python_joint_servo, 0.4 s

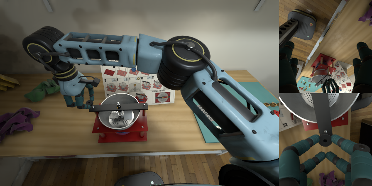R joints 105 -15 -90 63 -76 93 93, 410 157 1070, 0 0 -100, -96 26 0, 18, tips 19 -17 131, 19 17 131, -19 8 128, -19 -7 128. L joints 93 116 -59 113 -63 116 28, 248 474 1161, 8 -22 -97, 93 36 0, 112, tips 19 66 131, 19 -66 131, -19 -66 131, -19 66 131. Torso joints 714. Base. Camera 129 -9 1411, 64 -11 -76, -16 -99 0
right.servo_j([1.824, -0.265, -1.566, 1.094, -1.329, 1.626, 1.631])
right.gripper.move(0.018)
right.move_thumb(0.019, -0.017, 0.131)
right.move_index(0.019, 0.017, 0.131)
right.move_middle(-0.019, 0.008, 0.128)
right.move_ring(-0.019, -0.007, 0.128)
left.servo_j([1.622, 2.025, -1.024, 1.970, -1.091, 2.020, 0.497])
left.gripper.move(0.112)
left.move_thumb(0.019, 0.066, 0.131)
left.move_index(0.019, -0.066, 0.131)
left.move_middle(-0.019, -0.066, 0.131)
left.move_ring(-0.019, 0.066, 0.131)
torso.move(0.714)
base.move(0.000, 0.000, 0.000)

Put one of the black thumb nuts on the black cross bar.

right.servo_j([1.824, -0.256, -1.566, 1.105, -1.328, 1.626, 1.634])
right.gripper.move(0.003)
right.move_thumb(0.019, -0.009, 0.129)
right.move_index(0.019, 0.005, 0.127)
